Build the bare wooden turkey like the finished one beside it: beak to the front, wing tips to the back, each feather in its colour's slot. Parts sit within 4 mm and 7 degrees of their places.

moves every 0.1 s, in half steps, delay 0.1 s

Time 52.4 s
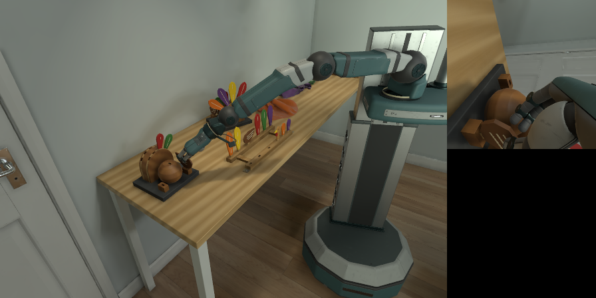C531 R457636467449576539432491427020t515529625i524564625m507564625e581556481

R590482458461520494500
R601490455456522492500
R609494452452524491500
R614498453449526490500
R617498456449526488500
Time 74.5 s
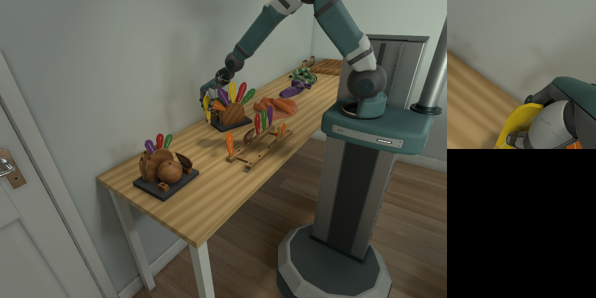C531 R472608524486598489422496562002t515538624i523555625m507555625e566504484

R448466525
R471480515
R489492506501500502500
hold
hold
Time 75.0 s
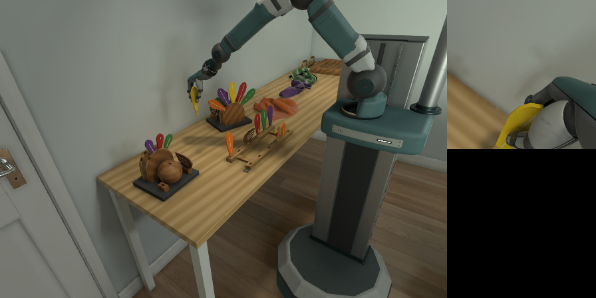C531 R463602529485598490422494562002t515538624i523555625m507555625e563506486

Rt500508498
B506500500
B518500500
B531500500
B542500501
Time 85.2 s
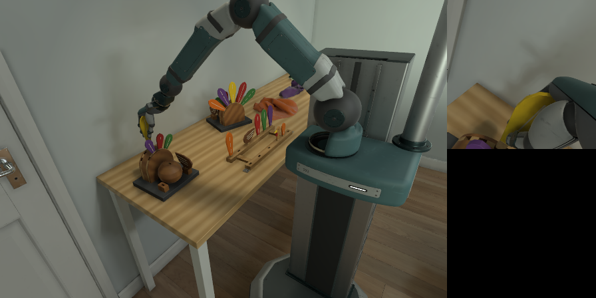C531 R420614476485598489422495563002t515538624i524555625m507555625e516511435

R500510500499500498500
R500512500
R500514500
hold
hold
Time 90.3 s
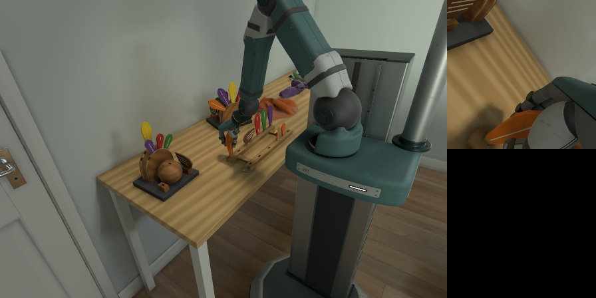C531 R499643497510598515422499562020t515529624i524564625m507564625e535507452

hold
R499498498t500506500i500496500m500495500
hold
R499500498i499495500m500495500
Rt500505500i499495500m500495500
Rt500504500i500495500m500495500
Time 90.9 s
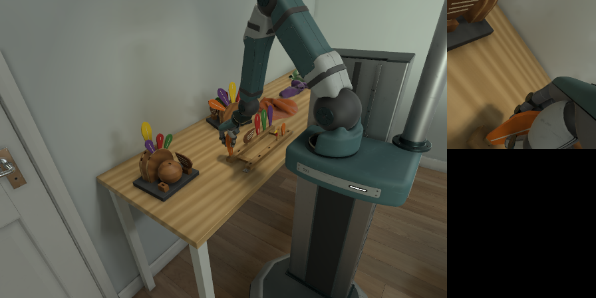C531 R498643496510598515422499562010t515535624i524560625m507559625e535507452

Rt500504500i500495500m500494500
R500496500t500505500i500495500m500494500
R498476501t500502499i500499499m499499499
R496452501t501507498i499498499m499498498
R488430501500500503500t501511496i499497498m499496497
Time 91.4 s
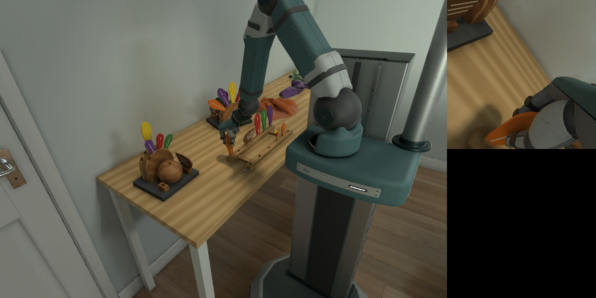C531 R498639496510598515422499562003t515537625i524555625m507555626e537503449

R476416501498500504500
R457406503498500507500i499495499m500495498
R440398500496500508500
R429396496496500511500
R422396494494502512500
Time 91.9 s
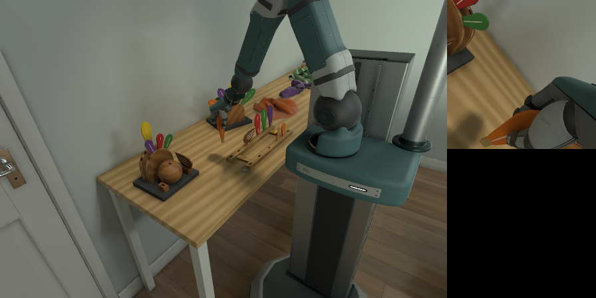C531 R487615497505599513422496563002t515538624i524555626m507555626e546493433

R417400490494502512500
R411402485492500513500
R404408480494500515500
R401416475492500516500
R395428467489500516500
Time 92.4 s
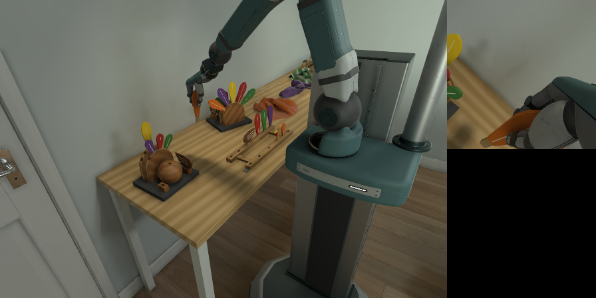C531 R464589493493599507424490564002t515538624i524555626m507555626e548491426

R388440462489500516500
R385454454488500517500
R385466447488500517500
R384478440488500517500
R384488433488498517500
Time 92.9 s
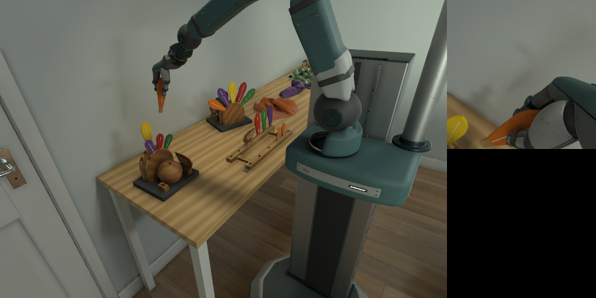C531 R433575482479598496425486565002t515538624i524555626m507555626e537495427

R387496427485498516500
R391502422485500516500
R396504418484498515500
R398504414484498515500
R401504409484498515500
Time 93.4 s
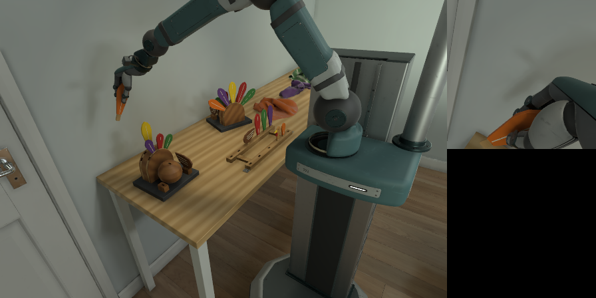C531 R404574462467593483426486566002t515538624i524555626m507555626e522503425

R406506406482498513500
R411506402484498512500
R414506400483498510500
R419506396483498510500
R424506392483498510500
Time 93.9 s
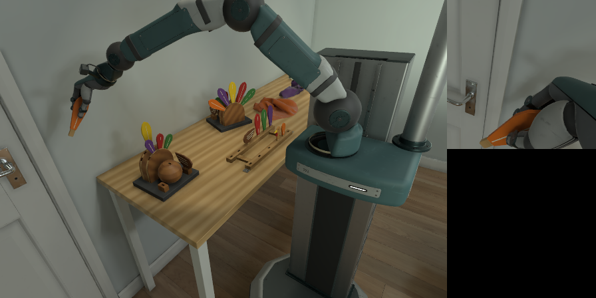C531 R379575436458585468426489567002t515538624i524555626m507555626e507514419

R432506396483498510500
R440504405483498508500
R452504416486498505500
R462504431489498506500
R480502457
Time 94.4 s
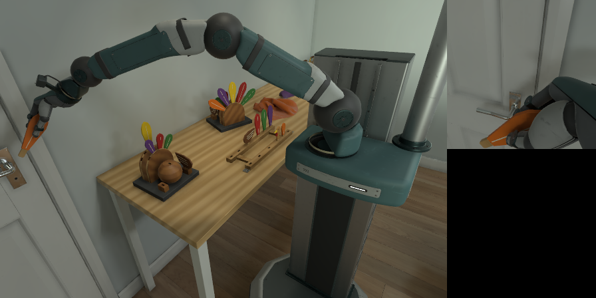C531 R363576410454577455425494566002t515538624i524555626m507555626e497526412

hold
hold
hold
hold
R500500500500500500500 B496500500
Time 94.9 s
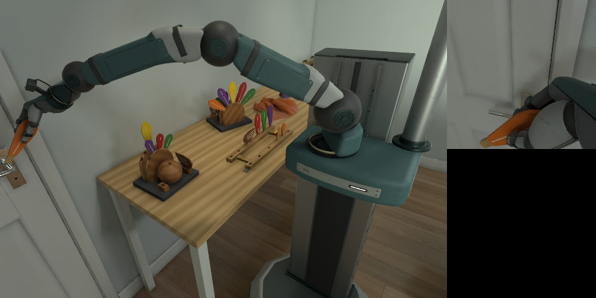C531 R361576407453575454425494566002t515538624i524555626m507555626e496527411

B489500501
B480500501
B472500501
B464500502
B457500502
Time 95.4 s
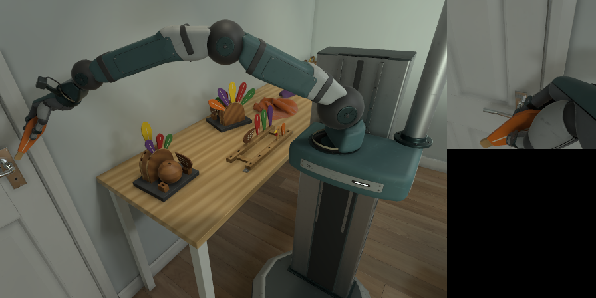C531 R367576414453575453425494566002t515538624i524555626m507555626e504527420

B450500502
B444500503
B439500503
B435500503
B433500503
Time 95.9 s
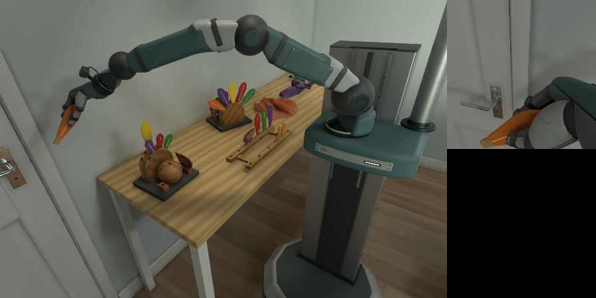C531 R386576435454575453425494565002t515538624i524555626m507555626e523527443

B431500504
B428500504
B428500504
B429500503
B432500503
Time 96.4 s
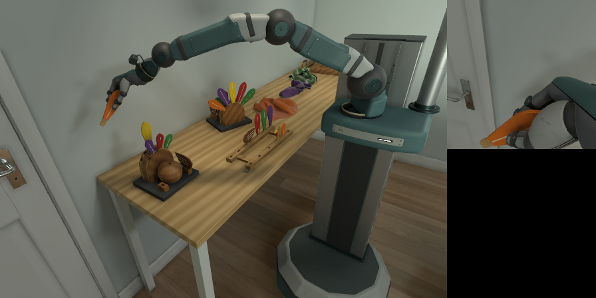C531 R410575462454575452424494564002t515538624i524555626m507555626e547527472

B434500503
B438499503
B442499503
B448500501
B454500500
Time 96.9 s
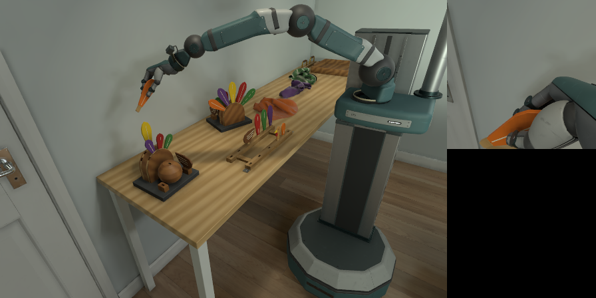C531 R432575488455575452423494564002t515538624i524555626m507555626e567527497

B461500501
B468500502
B477500501
B485500501
B493500500
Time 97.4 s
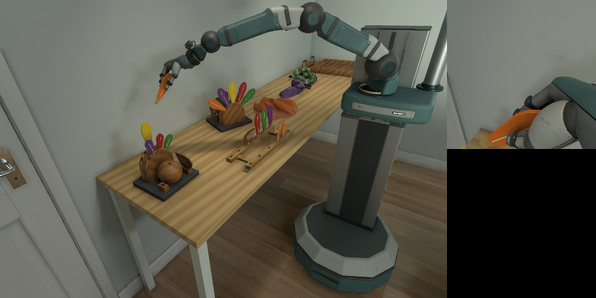C531 R441575500455575452423494563002t515538624i524555626m507555626e576527509

hold
hold
hold
hold
R505524507
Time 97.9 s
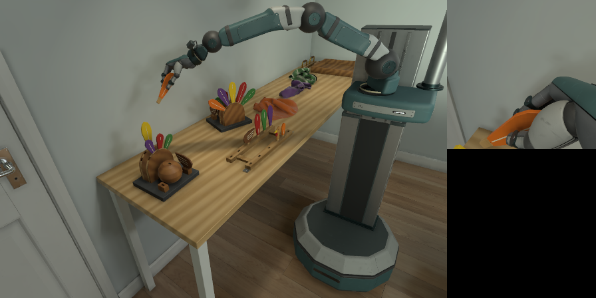C531 R442576500455575452423494563002t515538624i524555626m507555626e576527510

R506552513501502502500
R505574518500502503500
R507586520500504503500
R507602517
R504610512500502503500
